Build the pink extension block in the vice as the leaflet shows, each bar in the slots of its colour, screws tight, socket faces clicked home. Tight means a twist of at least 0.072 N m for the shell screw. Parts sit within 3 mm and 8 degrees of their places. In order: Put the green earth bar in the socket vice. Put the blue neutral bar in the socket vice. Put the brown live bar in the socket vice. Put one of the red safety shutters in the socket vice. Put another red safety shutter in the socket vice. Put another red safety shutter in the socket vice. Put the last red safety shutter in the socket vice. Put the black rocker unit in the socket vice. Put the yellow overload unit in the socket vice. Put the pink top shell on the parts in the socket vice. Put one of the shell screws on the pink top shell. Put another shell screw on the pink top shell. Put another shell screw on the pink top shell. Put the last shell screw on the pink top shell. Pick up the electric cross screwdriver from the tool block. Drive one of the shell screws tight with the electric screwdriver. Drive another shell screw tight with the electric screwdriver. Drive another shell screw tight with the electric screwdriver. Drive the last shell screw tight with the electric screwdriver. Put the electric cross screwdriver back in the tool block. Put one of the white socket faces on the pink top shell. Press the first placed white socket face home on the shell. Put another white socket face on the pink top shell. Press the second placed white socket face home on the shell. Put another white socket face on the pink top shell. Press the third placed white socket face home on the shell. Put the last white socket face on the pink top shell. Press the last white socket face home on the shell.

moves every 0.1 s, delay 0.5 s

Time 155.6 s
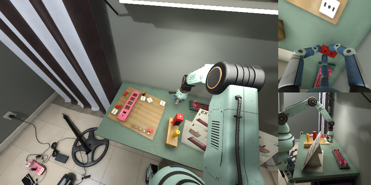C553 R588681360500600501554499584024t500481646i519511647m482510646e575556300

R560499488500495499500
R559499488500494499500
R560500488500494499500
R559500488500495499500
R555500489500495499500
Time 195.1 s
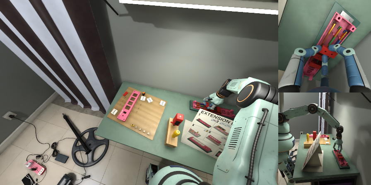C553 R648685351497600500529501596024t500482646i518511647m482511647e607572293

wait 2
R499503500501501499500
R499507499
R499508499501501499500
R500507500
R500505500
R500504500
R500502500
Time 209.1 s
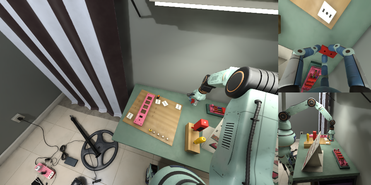C553 R619679356499600501539500592025t500480646i518510647m482510647e591559296

R547500490500498500500
R537502492500498499500
R524508495
R514514497
R506515499
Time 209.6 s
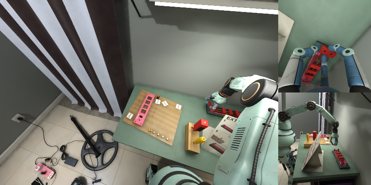C553 R652679349499600501533500594025t500480646i517511647m481510647e608568291

R501511500
R499506500
hold
hold
hold
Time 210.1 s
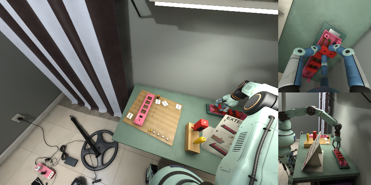C553 R669682345498600501531500595025t500480646i517511647m481510647e617580288

hold
Ri494497497m506499498
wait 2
R501504501501498501500
R502508501501497502500
R501509500501498502500
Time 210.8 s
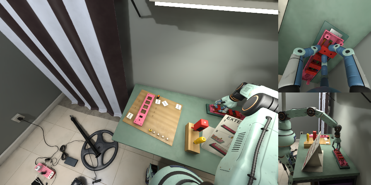C553 R669685345499600501531500595025t500480646i517511647m481510647e617582288

R501507500
R500506500
R500505500
R500505500
hold
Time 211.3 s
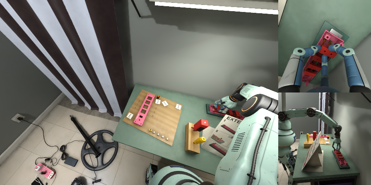C553 R670687345497600501528499596025t500480646i517510647m481510647e618584288

hold
hold
hold
hold
hold
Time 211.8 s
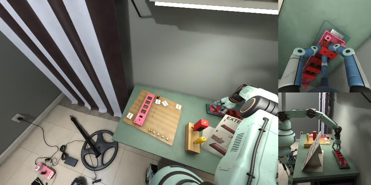C553 R670689345497600502528499596024t500480646i517510647m482510646e619586288

R500501500499501501500
R500499500499502502500
R500498500498502502500
R500497500498502501500
hold
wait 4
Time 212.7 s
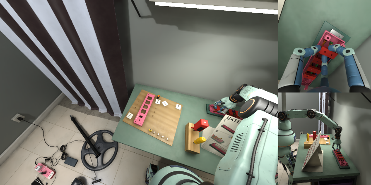C553 R670688345495600501530501595024t500480646i517510647m481510647e619588288

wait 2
R500501500
R500502500
R500504500500500499500
R500505500
R500504500500500499500t500502499i494499498m506498498
R500503500
R500502500
hold
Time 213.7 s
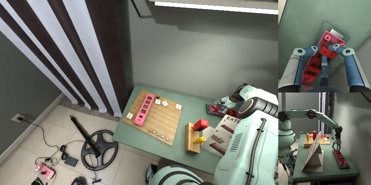C553 R670688345494600500531502595024t500480646i517510647m481510647e619589288

hold
hold
hold
hold
hold
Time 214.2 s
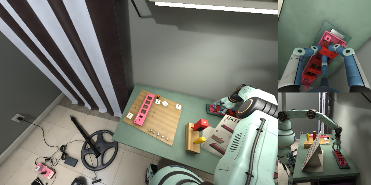C553 R670690345496600500531501595024t500480646i517510647m482510646e619589289

Rt500501500i497499499m503499499
Rt500501500i499500500m501500500
Rt500498500i502501500m498501500
Rt500496500i503502500m496502500
Rt500495500i504503500m496503500
Rt500497500
Ri503502500m496502501
Rm496502501
Ri502501500m496502501
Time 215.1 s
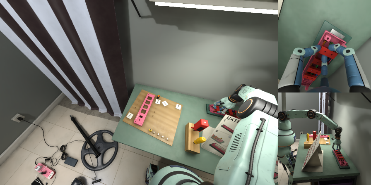C553 R670690345496600500531501595026t500479646i519510647m481510646e619589289

Ri501500500m496502501
Ri499500500m496502502
Ri499500500m496502502
Rm496502502
R500498500m495503502
R500491500
R496485501i501500500m498501501
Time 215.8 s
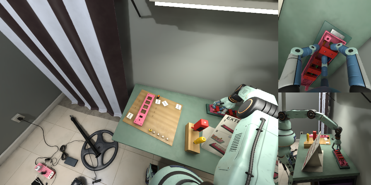C553 R670690345496600500531501595034t500475646i523513647m478512645e619589289

R490482503t500499500m502499499
R477485507500502500500m503499499
R462491512500503500500m503499499
R450497516500504499500t500499500
R445499517500504499500
R441498518500504500500
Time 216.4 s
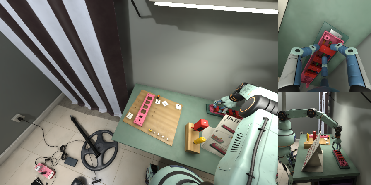C553 R669685345496600500531501595037t500475646i522513647m474514648e618586288

R443498517500504500500
R442498518500504500500
R443499518500504500500
R442499518500505501500
R444499517500505501500
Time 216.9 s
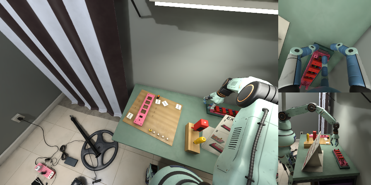C553 R645682353498600500537501593037t500474646i523513647m477513647e607571293

R442499518500504500500
R442500517500504500500
R442499518500504500500
R443499518500504500500
R444500517500504500500
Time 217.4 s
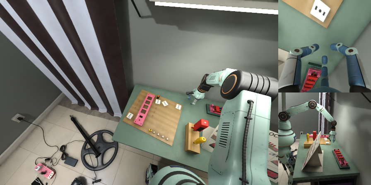C553 R614681362498600500545501589037t500474646i523513647m477513647e590564299

R442500517500504500500
R445500517500504500500
R449500515500504500500
R457500513500503500500
R466500510501502501500
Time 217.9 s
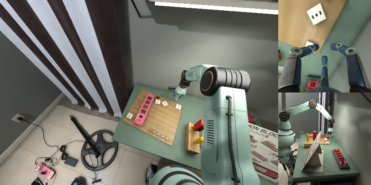C553 R582681372499600500552500586037t500474646i523513647m477513647e573563304

R475500508501502501500
R485500505
R491500503500501500500
R497500501
hold
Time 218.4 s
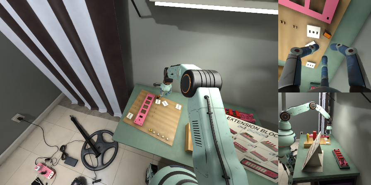C553 R555681380500600500557500582037t500474646i523513647m477513647e557568308

hold
hold
hold
hold
hold
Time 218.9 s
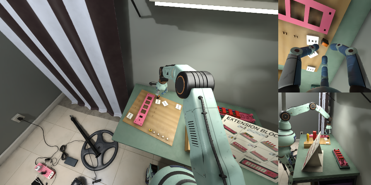C553 R549681382500600500559500581037t500474646i523513647m477513647e553570309

R499506500500501500500
R499513500
R499519500500502500500
R500521499
R500518500
R500513500
R500510500
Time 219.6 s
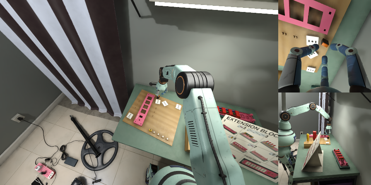C553 R549683382500600500560500580037t500474646i523513647m477513647e553571309

R500508500
R500504500
hold
hold
hold
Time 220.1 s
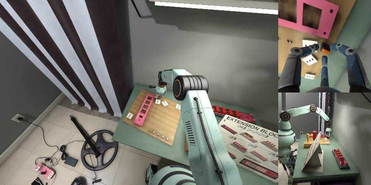C553 R549692382500600500561500579037t500474646i523513647m477513647e553577311

Rt500504500i495498500m504498500
hold
Rt500504500i495498500m504498500
Rt500504500i495497500m504497500
Rt500504500i496497500m504497500
Rt500504500i496497500m504497500
Rt500504500i495497500m505498500
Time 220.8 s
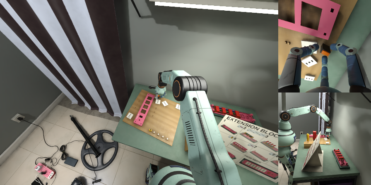C553 R549693381500600500561500579036t500474646i522513647m477513647e553579311

Rt500504500i495497500m505498500
Rt500501500i498499499m502500499
Rt500503499i495497497m505497497
Rt500506497i491495495m509495495
Ri491495495
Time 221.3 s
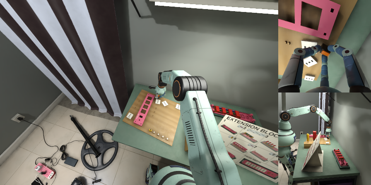C553 R549693381500600500561500579021t500481646i515509647m483509647e553579311

hold
Rm508496496
hold
Ri492496496
hold
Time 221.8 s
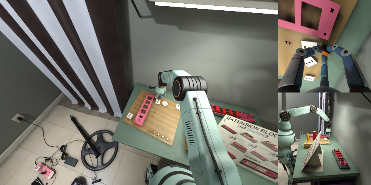C553 R549693381500600500561500579016t500483646i513507647m485508646e553579311

R500497500
R500492500
R500485500
R500480500
R500481500
R500486500
R500492500
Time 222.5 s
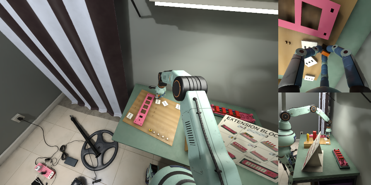C553 R549693381500600500561500579016t500483646i513507646m486508646e553578311

hold
hold
hold
B500498500
B500495500
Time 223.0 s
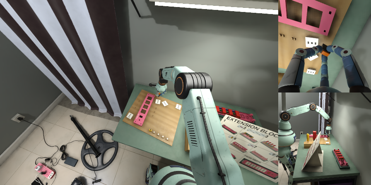C553 R549684382500600500561500579016t500483646i513507646m486508646e553572309

B500490500
B500485500
B500480500
B500475499
B500472499
B501469500
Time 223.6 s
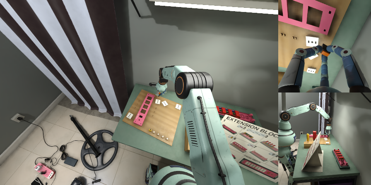C553 R549683381500600500561500579016t500483646i513507646m486508646e553572309

B501466500
R500500500 B500464500
B500463499
B500463499
B500465500
